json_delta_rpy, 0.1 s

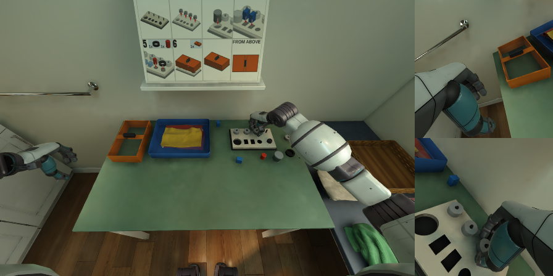R 733 -281 44, 3 -12 -99, 94 34 -1, 34, tips 20 28 153, 30 80 154, 5 84 155. L 440 548 161, -1 -1 -100, -97 -26 1, 56, tips 22 -19 154, 30 -96 155, 6 -96 155. Base. Head 0 52. Camera 170 0 692, 61 0 -79, 0 -100 0

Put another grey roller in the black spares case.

{"right": {"grip": 0.45, "thumb": {"thumb_x": 0.1, "thumb_y": -1.6, "thumb_z": 0.4}, "index": {"index_x": 0.0, "index_y": 5.8, "index_z": -0.2}, "middle": {"middle_x": 0.5, "middle_y": 2.2, "middle_z": 0.3}}}
